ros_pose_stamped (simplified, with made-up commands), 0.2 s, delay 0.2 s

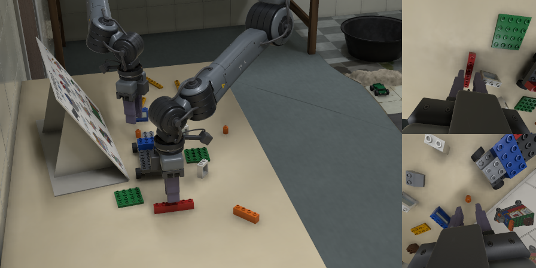R 239 -116 67, 0 0 -100, 98 21 0, 30. L 470 180 49, 0 0 -100, -72 -69 0, 23. Base. Camera 1465 940 925, -72 -49 -50, -55 84 -3
right_pose: {position: {x: 0.2391, y: -0.1159, z: 0.0666}, orientation: {x: 0.627, y: 0.779, z: 0.000, w: 0.003}}
right_gripper: {position: 0.0297}
left_pose: {position: {x: 0.4704, y: 0.1800, z: 0.0490}, orientation: {x: 0.920, y: -0.392, z: 0.000, w: 0.001}}
left_gripper: {position: 0.0234}
base: {forward: 0.0000, left: 0.0000, turn_left: 0.000}

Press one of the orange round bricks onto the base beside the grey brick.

right_pose: {position: {x: 0.2390, y: -0.1160, z: 0.0666}, orientation: {x: 0.627, y: 0.779, z: 0.000, w: 0.003}}
left_pose: {position: {x: 0.4704, y: 0.1803, z: 0.0194}, orientation: {x: 0.920, y: -0.393, z: 0.000, w: 0.001}}
